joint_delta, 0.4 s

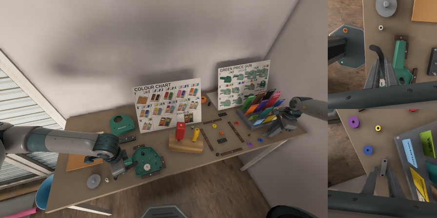R joints 64 66 -98 60 -83 58 -81, 534 -692 34, 0 0 -100, 96 -29 0, 27. L joints 61 43 -102 135 52 -83 28, 355 176 78, 0 0 -100, 93 37 0, 13. Torso joints 907. Base. Camera 133 -7 769, 65 -4 -76, -6 -100 0

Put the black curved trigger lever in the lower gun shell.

R499499500499501500499500 L491497492490486510500487 B500500500
